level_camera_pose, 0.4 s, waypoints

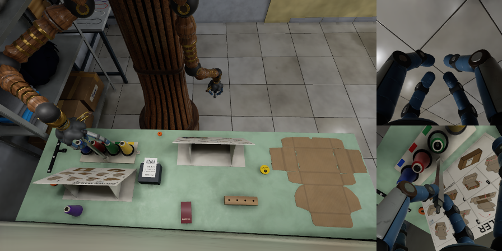R -577 918 404, 0 100 0, -5 0 -100, 7, tips 0 -14 178, 116 0 177, 0 13 178, -121 0 175. L 173 1550 1143, 0 100 0, -100 0 6, 30, tips 0 24 178, 25 0 179, 0 -25 179, -25 0 179. Base. Camera 1975, -4 89 46, 100 5 0
R356730351500600500495500400007t500500500i500500500m500500500r500500500 L543887536500600500400500506030t500500500i500500500m500500500r500500500 B500500500

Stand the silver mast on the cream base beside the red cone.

R355730351500600500495500400000t500522485m500468476 Lt500501500
